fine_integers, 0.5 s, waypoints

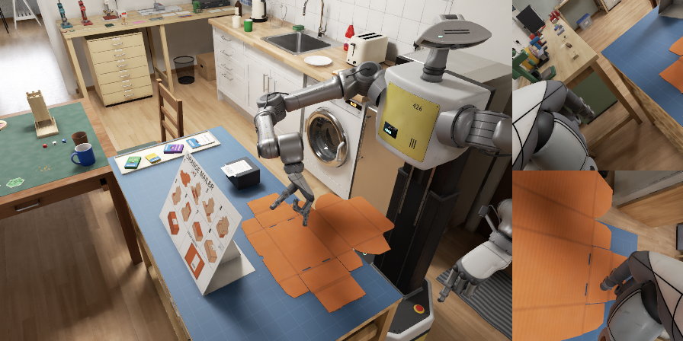R 579 12 167, 57 9 -81, -66 64 -39, 73, tips 9 -10 133, 17 110 135, 7 47 81, -11 44 72. L 372 480 210, 0 0 -100, -100 0 0, 73, tips 9 10 133, 17 -111 135, 7 -47 80, -11 -44 71. Base. Camera 1076 748 992, -37 -72 -59, -89 46 -1
57911,1249,16698,-11008,22852,-2304,7264,874,-1016,13300,1679,11047,13489,657,4691,8052,-1109,4367,7156,37218,47962,21035,22189,-22198,4,7271,874,1014,13300,1682,-11067,13482,656,-4687,8050,-1109,-4375,7106,0,0,0

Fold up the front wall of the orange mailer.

55468,1020,14734,-4244,28862,-885,7260,877,-993,13309,1666,11232,13485,641,4671,8059,-1108,4375,7156,37235,47945,21043,22201,-22205,0,7266,876,993,13308,1667,-11252,13478,641,-4666,8055,-1108,-4383,7107,0,0,0
